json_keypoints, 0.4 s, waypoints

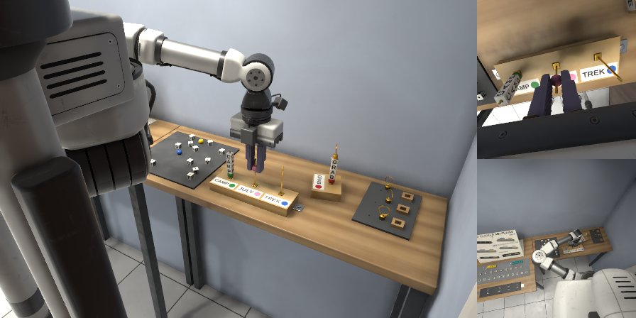R 611 26 881, -1 0 -100, 15 -99 0, 14. Base. Camera 50 -386 1323, 66 54 -52, 63 -77 -1
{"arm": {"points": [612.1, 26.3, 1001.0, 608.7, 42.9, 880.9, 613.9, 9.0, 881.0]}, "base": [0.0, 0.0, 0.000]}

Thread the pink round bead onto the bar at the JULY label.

{"arm": {"points": [611.4, 26.6, 961.1, 607.1, 49.0, 841.1, 614.1, 3.3, 841.2]}, "base": [0.1, 0.0, 0.000]}
